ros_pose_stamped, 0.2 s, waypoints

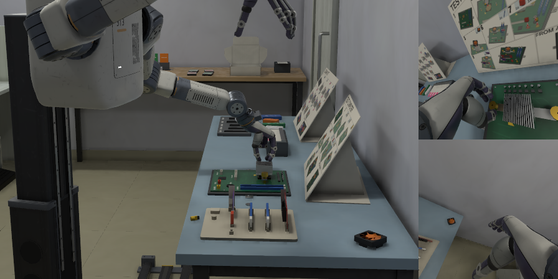R 451 17 1336, 0 0 -100, 100 0 0, 96, tips 15 -12 123, 21 106 124, 4 106 125, -13 107 122, -28 104 102. L 311 710 864, 0 0 -100, -69 -73 0, 24, tips 16 -27 124, 24 -66 126, 6 -66 125, -10 -40 66, -22 -39 59. Base. Camera 749 -1410 1431, -28 93 -23, 96 29 0
right_pose: {position: {x: 0.4508, y: 0.0170, z: 1.3361}, orientation: {x: 0.707, y: 0.707, z: 0.000, w: 0.000}}
right_gripper: {position: 0.0960}
right_thumb: {thumb_x: 0.0149, thumb_y: -0.0120, thumb_z: 0.1231}
right_index: {index_x: 0.0211, index_y: 0.1056, index_z: 0.1242}
right_middle: {middle_x: 0.0039, middle_y: 0.1063, middle_z: 0.1253}
right_ring: {ring_x: -0.0126, ring_y: 0.1067, ring_z: 0.1216}
right_little: {little_x: -0.0281, little_y: 0.1044, little_z: 0.1022}
left_pose: {position: {x: 0.3110, y: 0.7097, z: 0.8642}, orientation: {x: 0.929, y: -0.370, z: 0.003, w: 0.001}}
left_gripper: {position: 0.0240}
left_thumb: {thumb_x: 0.0158, thumb_y: -0.0271, thumb_z: 0.1239}
left_index: {index_x: 0.0239, index_y: -0.0661, index_z: 0.1255}
left_middle: {middle_x: 0.0062, middle_y: -0.0661, middle_z: 0.1253}
left_ring: {ring_x: -0.0098, ring_y: -0.0402, ring_z: 0.0658}
left_little: {little_x: -0.0217, little_y: -0.0387, little_z: 0.0591}
base: {forward: 0.0000, left: 0.0000, turn_left: 0.000}

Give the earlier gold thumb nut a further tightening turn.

right_pose: {position: {x: 0.4509, y: 0.0172, z: 1.3358}, orientation: {x: 0.707, y: 0.707, z: 0.000, w: 0.000}}
left_pose: {position: {x: 0.3110, y: 0.7099, z: 0.8482}, orientation: {x: 0.931, y: -0.366, z: 0.001, w: -0.002}}
left_gripper: {position: 0.0241}
left_thumb: {thumb_x: 0.0160, thumb_y: -0.0272, thumb_z: 0.1240}
left_index: {index_x: 0.0236, index_y: -0.0653, index_z: 0.1257}
left_middle: {middle_x: 0.0059, middle_y: -0.0659, middle_z: 0.1254}
left_ring: {ring_x: -0.0099, ring_y: -0.0400, ring_z: 0.0655}
left_little: {little_x: -0.0215, little_y: -0.0387, little_z: 0.0591}
base: {forward: 0.0000, left: 0.0002, turn_left: 0.000}
